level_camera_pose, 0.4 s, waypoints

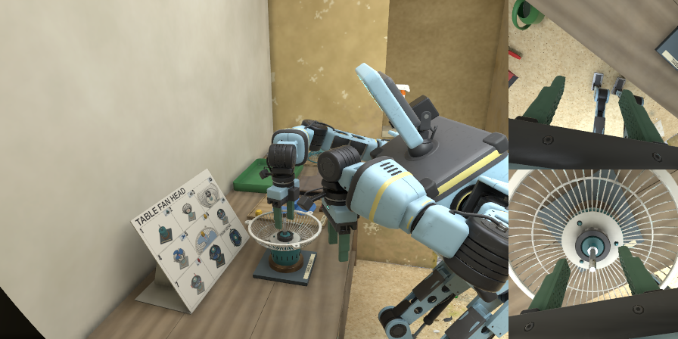R 62 526 1003, 0 100 0, 59 0 81, 59. L 169 470 745, 1 100 0, -10 0 99, 66. Base. Camera 692, -2 33 94, 100 6 0
R516632501500600500559500581059 L542617436501600500490500599066 B500500500

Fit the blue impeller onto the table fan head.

R518621512500600500552500586059
